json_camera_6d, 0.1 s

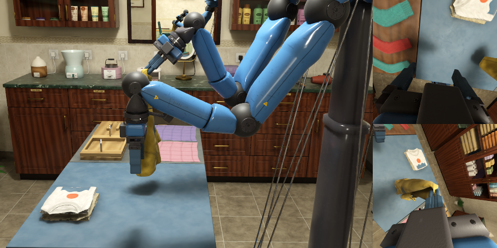R -131 -188 1286, -71 70 8, -71 -71 0, 3. L -140 109 1064, -2 95 30, -2 -30 95, 94. Base. Camera 644, 2 -95 -30
{"right": {"position": [-0.131, -0.188, 1.286], "rotation": [-0.053, 0.058, -0.997, -0.705, -0.709, -0.004], "gripper": 0.003}, "left": {"position": [-0.140, 0.109, 1.064], "rotation": [-1.000, -0.011, -0.026, -0.021, -0.298, 0.954], "gripper": 0.094}, "base": [0.000, 0.000, 0.000]}

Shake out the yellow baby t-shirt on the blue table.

{"right": {"position": [-0.131, -0.188, 1.286], "rotation": [-0.052, 0.058, -0.997, -0.704, -0.710, -0.005], "gripper": 0.000}, "left": {"position": [-0.140, 0.109, 1.064], "rotation": [-1.000, -0.011, -0.026, -0.021, -0.297, 0.954], "gripper": 0.094}, "base": [0.000, 0.000, 0.000]}
